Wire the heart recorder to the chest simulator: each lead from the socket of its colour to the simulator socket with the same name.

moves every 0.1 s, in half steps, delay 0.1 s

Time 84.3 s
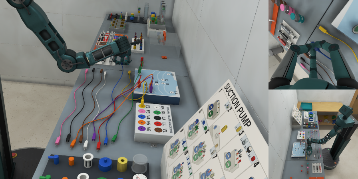C528 R498654612502587549501549413003t500497649i511506652m488507651e435638561

R537430467463494494500t500507496i474488482m525488483
R537436466461494494500t500508496i473488481m526488482
R538442461463500494500t500508495i472488480m527487481
R542446459468506491500i472488479m527487480
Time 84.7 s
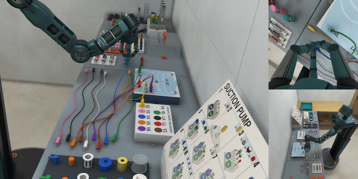C528 R506639604504597523506523403002t500497649i511506651m488507651e449626565

R545454454474516490500i472488479m528487480
R547464452476524488500t500507496i472488479m528488480
R546476450476528488500i471488479m527488480
R543486456472526490500i471488479m528488480
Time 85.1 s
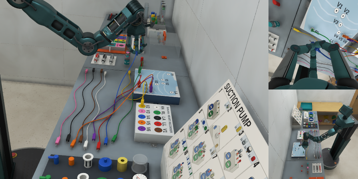C528 R516631593513599502494503400002t500498649i511506651m488507651e457617566

R533494468469524497500t500506496i471489479m528488480
R521500480468522503500t500506497i471489479m528489481
R514504488467518508500i471489479m528489480
R513506492467514511500t500505497i471489479m528489480
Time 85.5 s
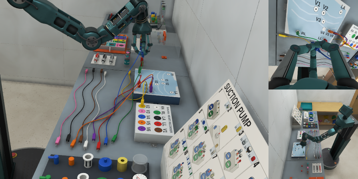C528 R522630586512597478477481405002t500498649i511506651m488507651e460612570

R513506494468508515500i471489478m528489480
R511504492469502519500i471489478m528489479
R509506492471490519500t500504498i471489479m528489480
R509508490474480516500i471490479m528489480
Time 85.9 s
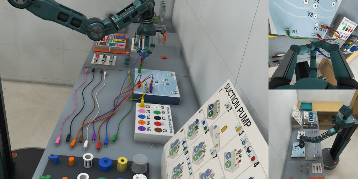C528 R525631583498590456477457413002t500498649i510506651m488507651e464602577

R512512488478472512500i471490479m528489480
R515516483479468510500i471490479m528489480
R516524477484466503500t500503498i470490478m529489479
R518532473488464500500i470490478m529489479
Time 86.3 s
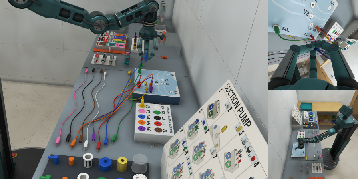C528 R527633580502581441499441419002t500497649i510506651m488507651e466595580

R517544469489466498500i470490478m529490479
R519552468491470497500i470490478m529490479
R515560469493482497500i470490478m529490479
R514560471496492499500t500503499i470490478m529490479
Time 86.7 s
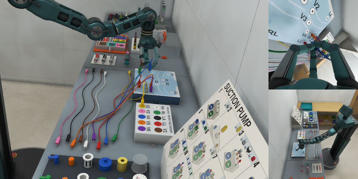C528 R532643573517577438516436425002t500497649i510506651m488507651e463602578

R509550478i470490478m529490479
R506536487i470490478m529490479
R503520493i470490478m529490479
R500506498i469490478m529490479
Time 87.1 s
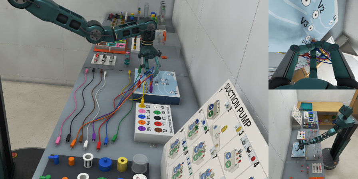C528 R533653569518576437518435426002t500497649i510506651m488507651e463605576

Ri469490478m529490479
Ri469490478m530490479
R500500500i469490477m530490479
R500504500498502500500i469490477m530490479
R500506500496502499500i469491477m530490478
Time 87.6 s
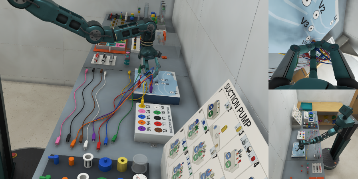C528 R533653569518576437517435426002t500497649i510506651m488507651e463606576

R500508500496502499500i469491477m530490478
R500508500496502501500i469491477m530490478
R500506500i469491477m530490478
R500506500i469491477m530490478
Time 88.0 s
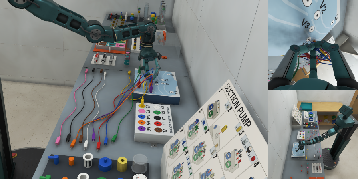C528 R533655569517574435516432428002t500497649i510506651m488507651e463605576

R500508500i469491477m530491478
R500508500i469491477m530491478
R500508500i469491477m530491478
R500508500i469491477m530491478
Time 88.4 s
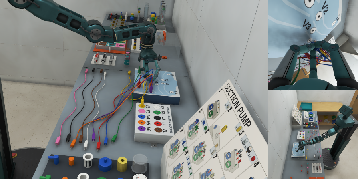C528 R534656569517574434516432428002t500497649i510506651m489507651e463605577

Rt500502499i469491477m530491478
Ri469491477m530491478
Ri469491477m530491478
Ri469491477m530491478
R500504500i469491477m530491478
R500508498i469491477m530491478
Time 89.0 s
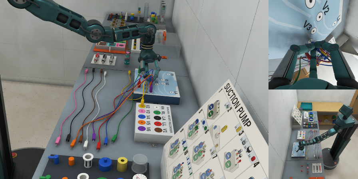C528 R534657569517573434516432428002t500497649i510506651m488507650e463605577

R499512496i469491477m530491478
R499514496i469491477m530491478
R499516496500500500500i469491477m530491478
R499518496i469491478m530491479
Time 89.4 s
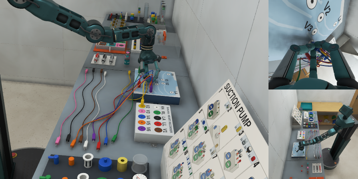C528 R534658569518573434516432428002t500497649i510506651m488507650e463605576

R499522496i469491478m530491479
R501522494i469491478m530491479
R501522494i469491478m530491479
Ri469491478m530491479
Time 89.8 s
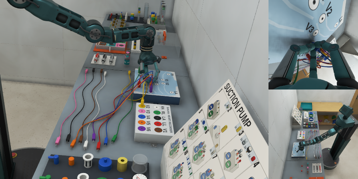C528 R534660569518573434515432428002t500497649i510506651m488507650e463605576

Rt500512491i476486483m523486484
hold
hold
R499514496
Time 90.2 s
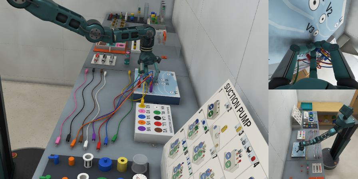C528 R534660569518573434515432428001t500499647i510506651m488507650e463605576

R499508496t500508495i482489488m518489489
R500504498t500502499i493496497m507496497
R500500500t500499500i501500500m499500500
R500500500t500498501
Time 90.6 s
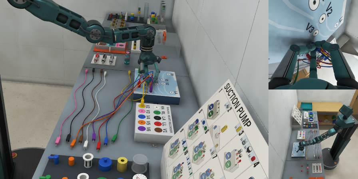C528 R534660569518573434516432428002t500499647i511506652m487507651e463605576

Rt500497500i501501499m499501499
R500498498t500497500i501501499m499501499
Rt500496500i502501500m498501500
R499496504i502501500m498501500
R498492511t500497501i502501500m498501500
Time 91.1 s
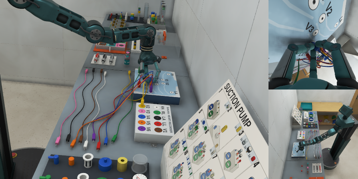C528 R534659569517574434516432428009t500494647i514508651m485509651e463605576

R495484517t500489503i504502501m495503501
R494476523502500500500t500487504i504502501m496502502
R489464532510504498500t500489503m498501501
R486450541518510497500t500494502i502501501m500500501
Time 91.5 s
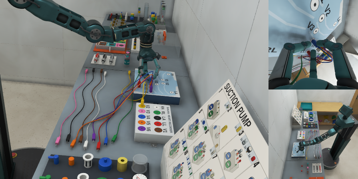C528 R532655573518574435516433427023t500483651i517510652m481511652e462605578

R483442543526514496500t500497501
R483438543530514495500t500498501
R482442539532516497500
R484446535534516496500
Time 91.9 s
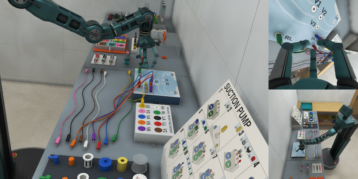C528 R529643583515585449506448415027t500478652i519511653m481511652e461606579

R485454531534516494500
R484462527534516494500
R484466527534518496500
R484472525532518497500
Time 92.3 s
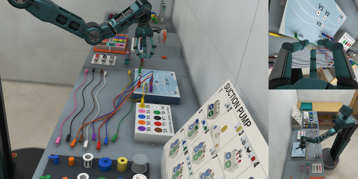C528 R525634590514595471494471404027t500478652i519511653m481511652e461607576

R486478525532516495500
R486484525534516494500
R484488525534516494500
R484494523534516494500
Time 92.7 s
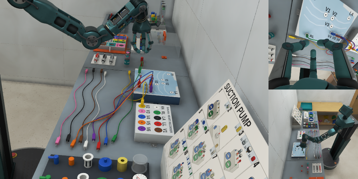C528 R522629596515599493481495402027t500478652i519511653m481511652e460611572

R484502523534516496500
R484508523534516496500
R482516525534516494500
R482522525534516494500
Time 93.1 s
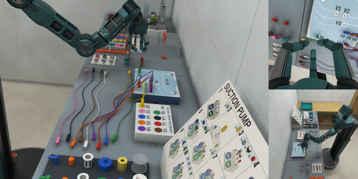C528 R519630602519597515470520407027t500478652i519511653m481511652e454620568

R482534527534516494500
R480544528534516494500
R479562532532516495500
R479578534532516495500
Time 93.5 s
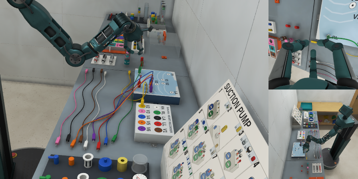C528 R515637608526590536460543419027t500478652i519511653m481511652e443631565

R479590534528512495500
R481592532520510497500
R484584527510506498500
R489570520
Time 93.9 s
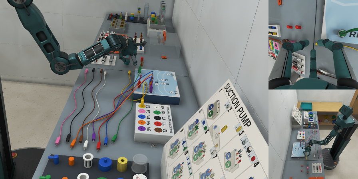C528 R511656616532582548455557432027t500478652i519511653m481511652e426642564

R492552515
R496536511
R499518504i501501500
hold
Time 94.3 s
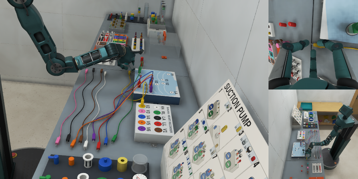C528 R509666619532582548455558432027t500478652i519511653m481511652e421644564

R500500500
hold
R498502500
R498510500
R498518500502500500500
R500520500
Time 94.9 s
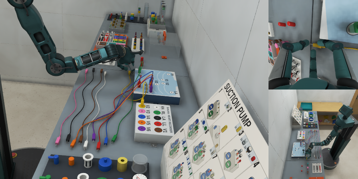C528 R509667619532582548455558432028t500478652i519511653m481511652e420645564

R500518500t500503500i497498500m502499500
R500516500t500505500i495497500m504498500
R500514500t500505500m504498500
R500512500t500505500i496498500m504498500
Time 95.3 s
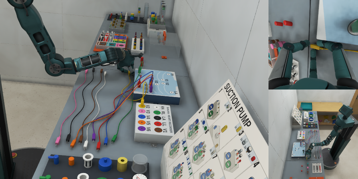C528 R509671619532581549455559432022t500481653i516509652m483510652e419645563

R500512500t500505500i499499501m501500501
Rt500505500i501501501m498501501
R500512500t500505500
Rt500505500i502501500
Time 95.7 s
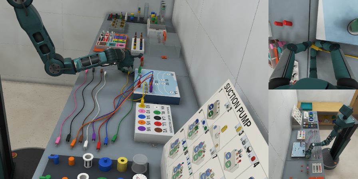C528 R509671619533581549455559433013t500487653i513508652m486508652e419645563

Rt500505500
R500506500t500501499i499500500m500500501
R500500500t500505496i493496497m506497497
R500488500t500505497
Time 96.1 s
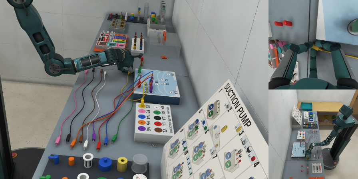C528 R509671619532581549455559433011t500491653i514508652m486508652e419645563

R500476500t500505498i492496497m507496497
R500468500t500504498i492496496m507496496
R500470500t500503498i492495496m509495496
R500480500t500504498i491495495m510494495
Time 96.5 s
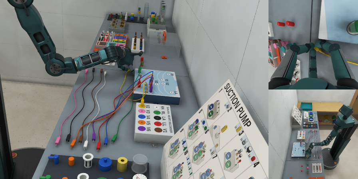C528 R509667619532581549455558432006t500495650i512507651m487508651e420645564

Ri490494494m511494494
Rt500504498i489494493m512493493
R500500500t500504498i488493493m513493493
R500498500t500505497i487493493m514492492
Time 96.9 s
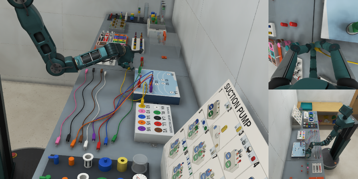C528 R509665619532581549455558432004t500497649i511506651m487507651e420645564

R505486495i486492492m515492491
R511470490498498498500t500506496i485492491m516491490
R515452483491494497500t500506496i484491490m517491489
R520440476485488496500t500507496i483491489m518490488
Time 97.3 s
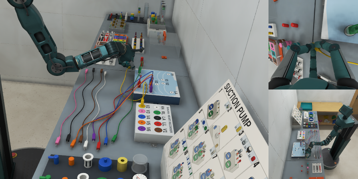C528 R510662618532581549456558432003t500498649i511506651m487507651e422644564

R526430471479482495500i482491489m519490488
R528430471475478494500t500507496i481490488m520489487
R528436471472476492500t500508496i480490487m522489486
R526444471470476493500t500508495i479489486m523488485
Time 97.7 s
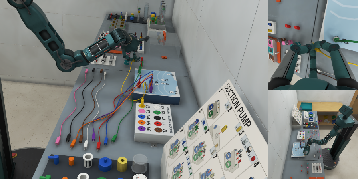C528 R515648612530586540467549419002t500499648i511506651m488507651e434638564

R524450472470476493500t500509495i478489485m524488484
R522458474472476492500t500509494i477489484m525487483
R522462476472474492500i476488483m525487482
R522466476471476495500t500509494i476488483m526487482
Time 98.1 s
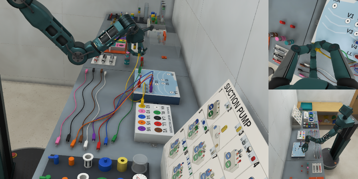C528 R520637606529592527485532406001t500499648i511506651m488507651e447628565

R522472476470476493500i475489483m526487482
R522476476470476493500i475489483m526487482
R520480476470476493500i475489483m526488482
R520484476472476492500i475489483m526488482
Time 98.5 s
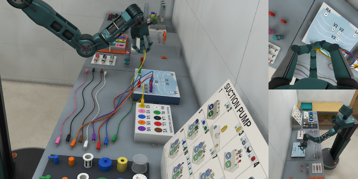C528 R525631600531594512504511401001t500500648i510506650m488507651e456618567

R522488476472476492500i475489483m526488482
R522492474472478490500i475489483m526488482
R526496471471482485500i475490483m527488482
R527502469470488481500t500508495i475490483m527488481
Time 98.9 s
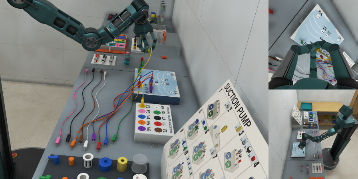C528 R530628594536593498521490403001t500500648i510506650m488507651e460612569

R527508469470490481500i475490483m527488481
R524516472469490483500i475490483m527488481
R522520476467488487500i474490483m527488481
R521522480466484491500i474490483m527489481
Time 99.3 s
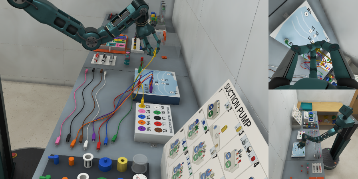C528 R536630587549585482527466410001t500499648i510506650m488507651e460612571

R519522483467480497500i474490483m527489481
R517524483470478501500i474490482m527489480
R517528483474474504500i474491482m528489480
R517530483477472506500i474491482m528489480
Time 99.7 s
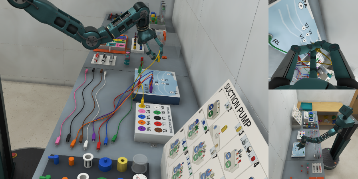C528 R540635583555578470537445425001t500499648i510506650m488507651e459612573

R519536481479470508500i474491482m528489480
R521544480481472507500t500507496i474491482m528489480
R521554482487482504500i474491482m528489480
R521558482492490499500i473491482m528489480
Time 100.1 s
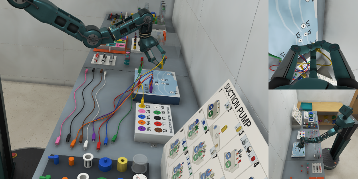C528 R545642579557576470554437444001t500499648i510506650m488507651e461610573

R516548487i473491482m528489480
R511536492i473491482m528489480
R506518497t500506496i473491482m528489480
Ri473491482m528489480
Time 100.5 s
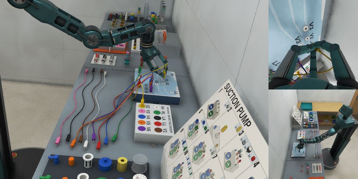C528 R548653576559575469556435449001t500499648i510506650m488507651e461610571

Ri473491482m528489480
Rt500506497i473491482m528489480
Ri473491482m528489480
R500504500500500502500i473491482m529489480
R500506502499502504500i473491481m529489479
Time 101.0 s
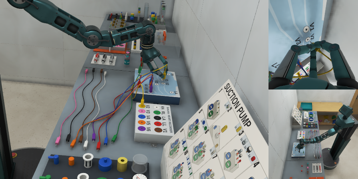C528 R548654576559575469556435449001t500499649i510506650m488507651e461610571

R500508502i473491481m529489479
R500506502500502502500t500505497i472491481m529489480
R500508500i472491481m529489480
R500506500500500502500i472491481m528490480
